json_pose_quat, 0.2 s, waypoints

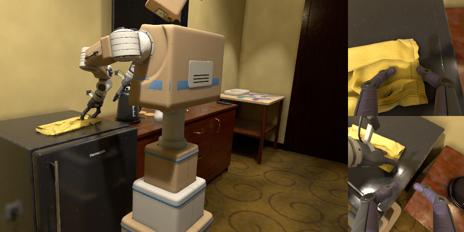R 478 -105 976, 44 30 -85, 56 -83 0, 33, tips 0 -25 146, 0 24 146. L 549 33 868, 54 2 -84, 5 -100 0, 44, tips 0 31 146, 0 -30 147. Base. Camera -649 954 1232, 55 -81 -22, -82 -57 5
{"right": {"position": [0.478, -0.105, 0.976], "rotation": [0.083, -0.918, -0.283, -0.263], "gripper": 0.033, "thumb": [0.000, -0.025, 0.146], "index": [0.000, 0.024, 0.146]}, "left": {"position": [0.549, 0.033, 0.868], "rotation": [0.006, -0.959, -0.023, -0.283], "gripper": 0.044, "thumb": [0.000, 0.031, 0.146], "index": [0.000, -0.030, 0.147]}, "base": [0.000, 0.000, 0.000]}

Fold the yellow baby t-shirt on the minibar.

{"right": {"gripper": 0.032}, "left": {"position": [0.550, 0.033, 0.866], "thumb": [0.000, 0.030, 0.146]}}
